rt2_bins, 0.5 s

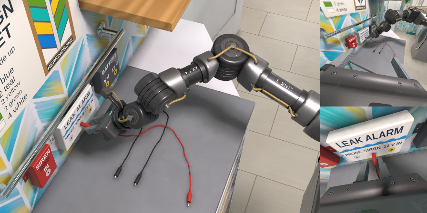R 757 -130 989, 79 0 -62, 0 -100 0, 28. L 516 246 1155, 41 -86 -30, -91 -37 -20, 110. Camera 254 537 2020, 26 -60 -76, -93 -38 -2

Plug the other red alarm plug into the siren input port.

0 66 136 136 128 127 187 190 128 128 128 128 128 128 0
